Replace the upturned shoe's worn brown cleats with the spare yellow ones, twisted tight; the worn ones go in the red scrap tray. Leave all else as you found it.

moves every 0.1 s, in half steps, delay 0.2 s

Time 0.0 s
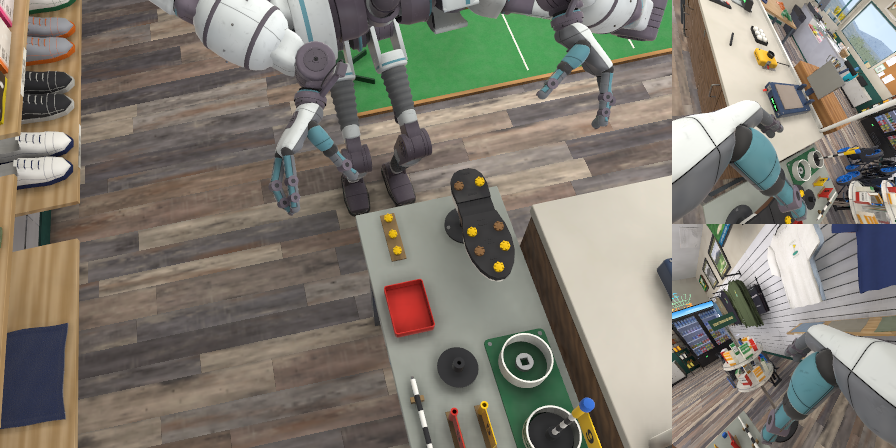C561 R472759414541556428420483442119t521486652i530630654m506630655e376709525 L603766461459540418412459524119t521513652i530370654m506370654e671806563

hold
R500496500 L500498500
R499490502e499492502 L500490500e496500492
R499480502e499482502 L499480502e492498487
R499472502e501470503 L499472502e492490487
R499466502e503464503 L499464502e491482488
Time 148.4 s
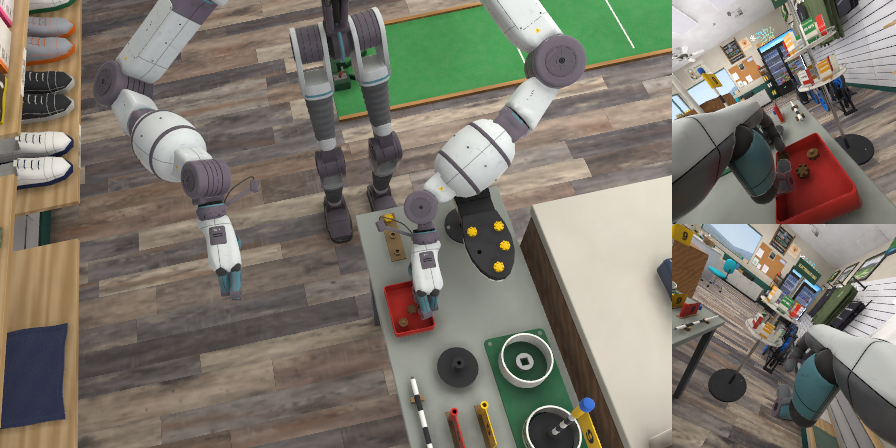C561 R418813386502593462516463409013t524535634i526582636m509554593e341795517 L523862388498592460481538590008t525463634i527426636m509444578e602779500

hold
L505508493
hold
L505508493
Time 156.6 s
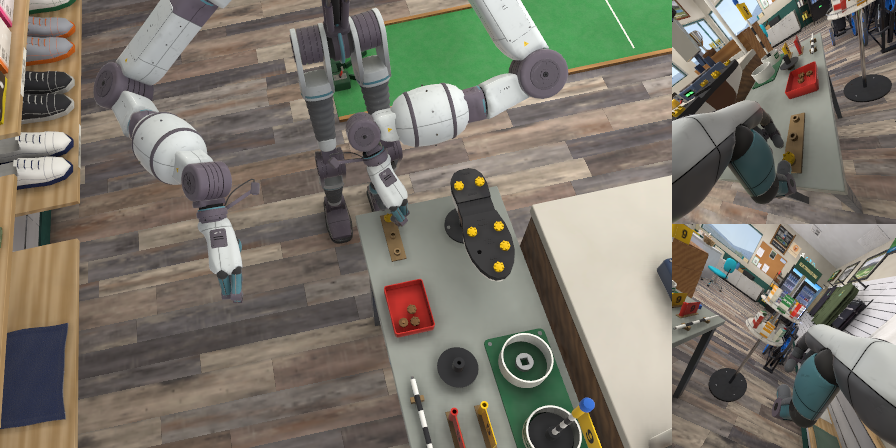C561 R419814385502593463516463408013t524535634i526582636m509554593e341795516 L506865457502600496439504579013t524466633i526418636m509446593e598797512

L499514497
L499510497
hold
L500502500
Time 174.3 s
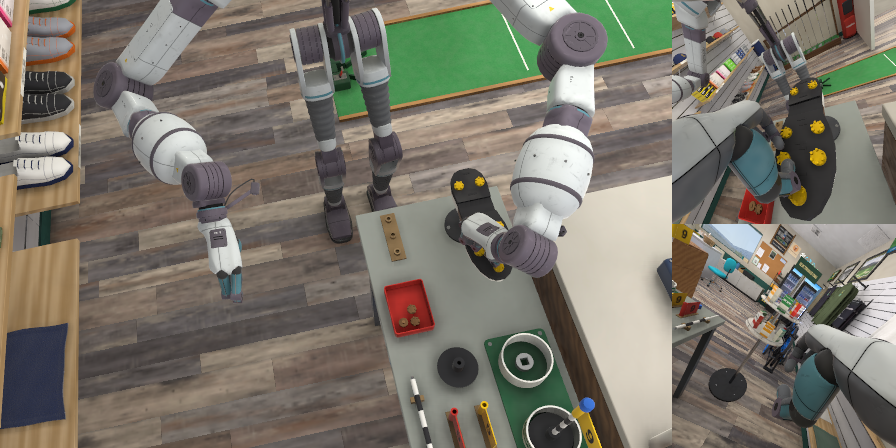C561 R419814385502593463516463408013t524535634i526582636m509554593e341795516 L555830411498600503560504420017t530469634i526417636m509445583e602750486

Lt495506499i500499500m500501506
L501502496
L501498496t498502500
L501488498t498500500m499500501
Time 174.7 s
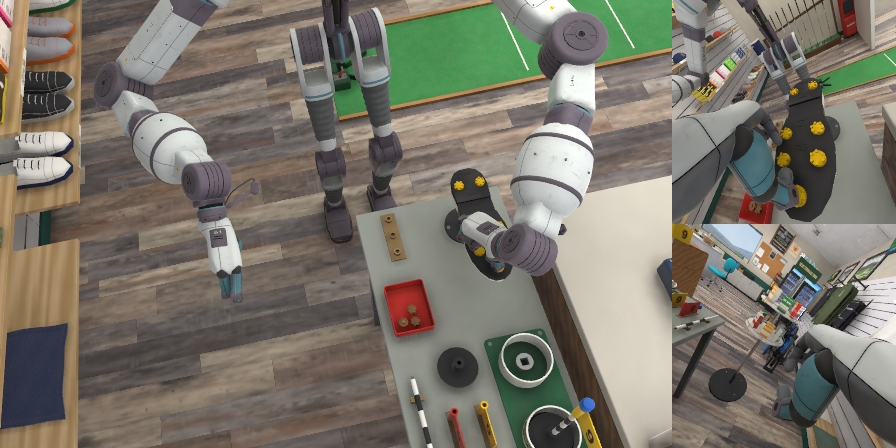C561 R419814385502593463516463408013t524535634i526582636m509554593e341795516 L555829411498600502560503420029t523478632i525411635m509445591e602750486

L499474502t501498501
L501460504498494499500t503495501m500500501e520476509
L499450508496482499500t503494501e536472524
L499446515487464502500e566474552
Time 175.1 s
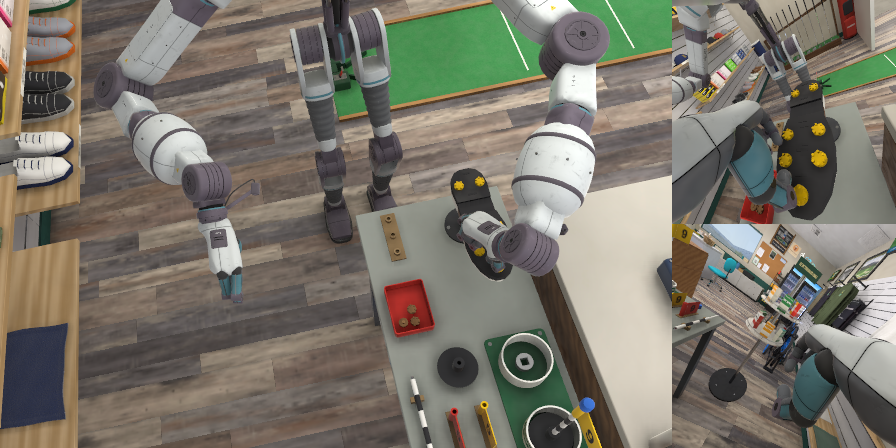C561 R419814384502593463516463408013t524535634i526582636m509554593e341795516 L555826411498600503560504420028t522477633i525412635m508445593e604748487

L500448519476446502500e595480583
L501448522468432506500e607484609
L499448525466426513500e606488623
L497444526470420519500e596488630
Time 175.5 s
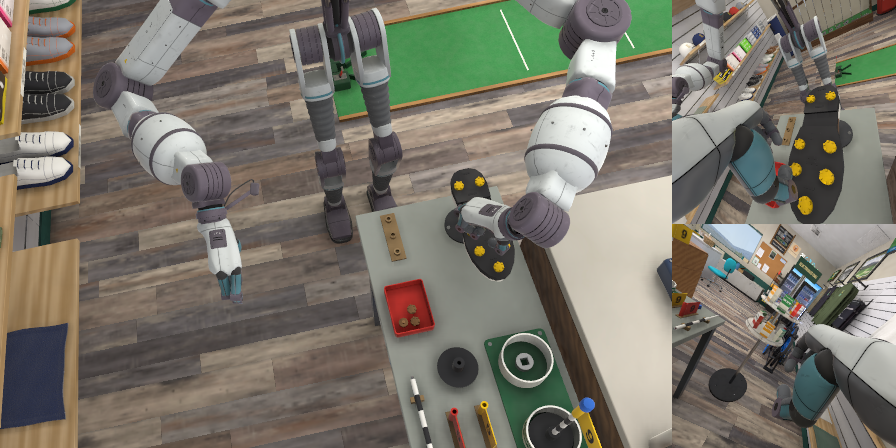C561 R419814384502593463516463408013t524535634i526582636m509554593e341795517 L555815413500599489582493443023t524472633i525412635m509445593e622743502

L496446528476414525500e582490627
L497446526482416527500e566484617
L499452527486426527500e551484599
L498456525487438525500e538484584
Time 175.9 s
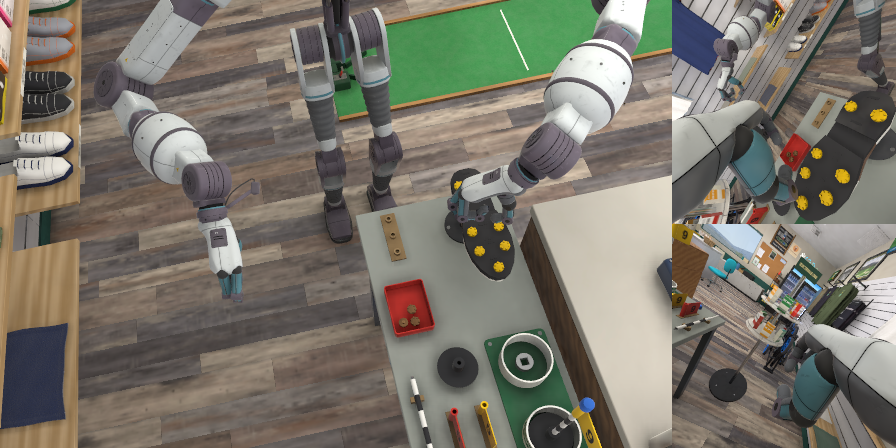C561 R419814385502593463516463409013t524535634i526582636m509554593e341795517 L554803418502595470600498502023t524472633i525412635m509445593e639739528

L496462524490448522500e527486567
L494460521491460518500
L495472519495472513500
L497482514497482509500
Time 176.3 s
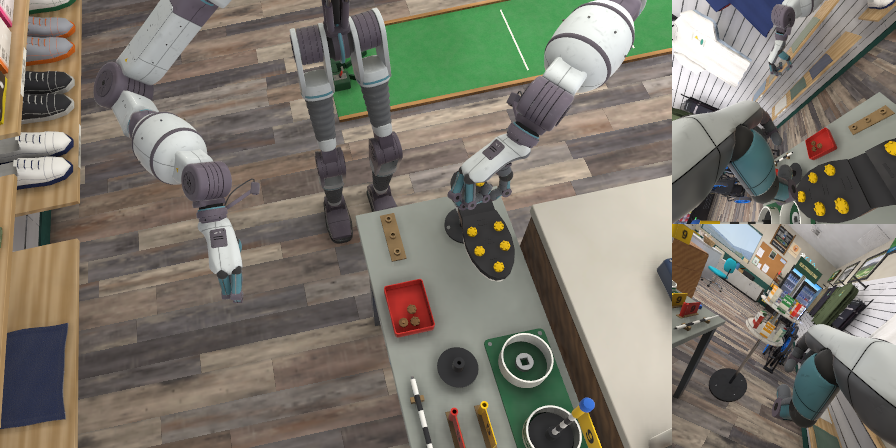C561 R419814385502593463516463409013t524535634i526582636m509554593e341795517 L554793422503593464588515544023t524472633i525412635m509445593e645735542

hold
hold
hold
L500500500
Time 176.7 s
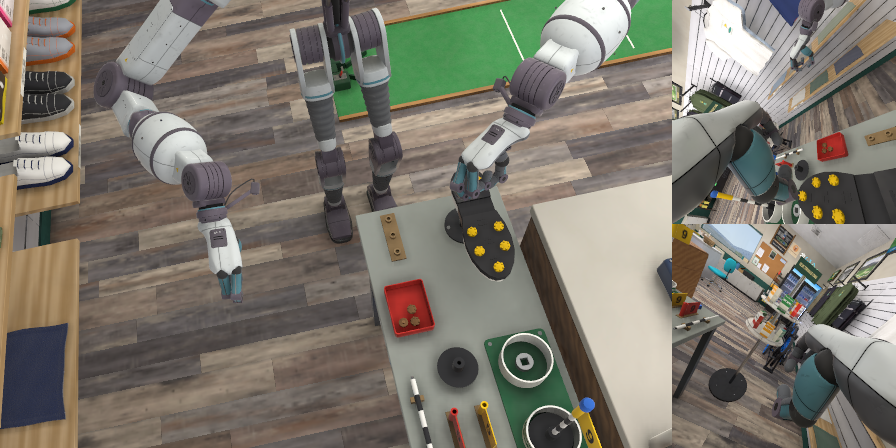C561 R419814385502593463516463408013t524535634i526582636m509554593e341795517 L553790425502592462582521554023t524472633i525412635m509445593e646735545

hold
hold
hold
hold
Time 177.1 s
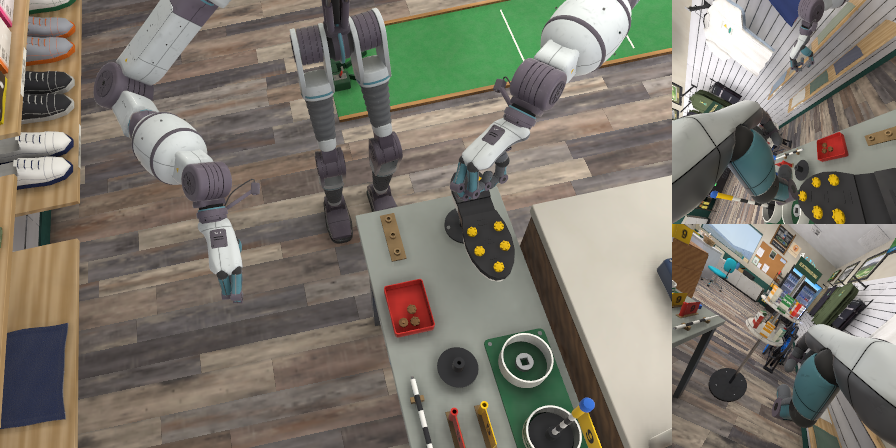C561 R419814385502593463516463408013t524535634i526582636m509554593e341795517 L553790425502592462582521553023t524472633i525412635m509445593e646735545

hold
hold
hold
hold
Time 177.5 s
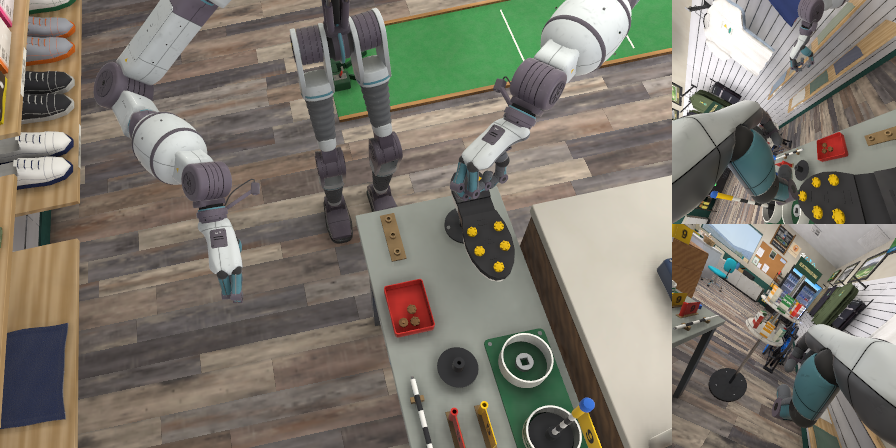C561 R419814385502593463516463408013t524535634i526582636m509554593e341795517 L553790425502592462582521553023t524472633i525412635m509445593e646735545

done
